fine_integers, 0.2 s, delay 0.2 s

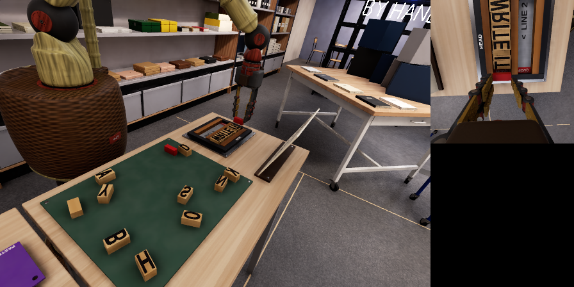R 634 226 66, 0 0 -100, -96 28 0, 41. Base. Camera 745 -567 411, -21 82 -53, 94 32 12
63352,22585,6564,18869,-25105,41,4070,0,0,0

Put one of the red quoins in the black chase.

63328,22572,5970,18873,-25087,52,3774,-3,0,0
